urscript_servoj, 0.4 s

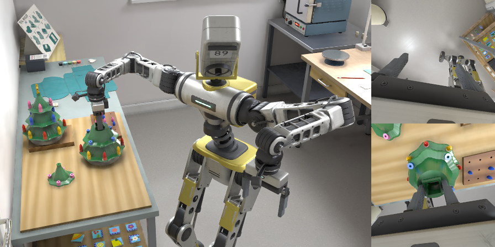R joints 108 104 -101 124 -90 97 51, 276 -435 979, 0 0 -100, -52 -86 0, 40. L joints -3 116 9 102 116 -91 14, 359 435 1106, 0 0 -100, 0 -100 0, 110. Torso joints 418. Base. Camera 1221 917 1942, -64 -58 -51, -67 74 0
servoj([1.8807, 1.8141, -1.7684, 2.1633, -1.5746, 1.6981, 0.8973]) # right
rq_move(163) # right
servoj([-0.0441, 2.0179, 0.1602, 1.7734, 2.0301, -1.5817, 0.2524]) # left
rq_move(0) # left
set_torso([0.418])
set_base([0.000, 0.000, 0.0000])

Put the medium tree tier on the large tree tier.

servoj([1.8724, 1.8159, -1.7757, 2.1639, -1.5809, 1.6841, 0.8953]) # right
rq_move(140) # right
servoj([-0.0452, 2.0186, 0.1609, 1.7732, 2.0305, -1.5813, 0.2526]) # left
